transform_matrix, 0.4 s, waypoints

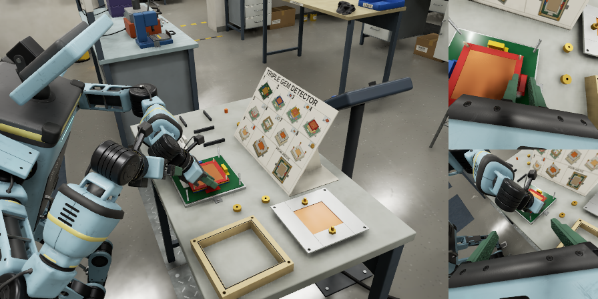R 445 -259 227, 24 73 -64, 95 -32 0, 110. L 588 -99 43, 61 17 -77, 27 -96 1, 21. Base. Camera 554 -1004 749, 7 84 -54, 99 -12 -5
right matrix: 0.202 0.949 0.244 0.445 0.607 -0.317 0.729 -0.259 0.768 0.001 -0.640 0.227; gripper: 0.110
left matrix: 0.741 0.275 0.612 0.588 0.218 -0.961 0.167 -0.099 0.635 0.010 -0.773 0.043; gripper: 0.021
base: 0.000 0.000 0.000

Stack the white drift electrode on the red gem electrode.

right matrix: 0.203 0.949 0.243 0.445 0.607 -0.317 0.729 -0.259 0.768 0.000 -0.640 0.228
left matrix: 0.738 0.274 0.617 0.588 0.220 -0.962 0.163 -0.099 0.638 0.015 -0.770 0.061
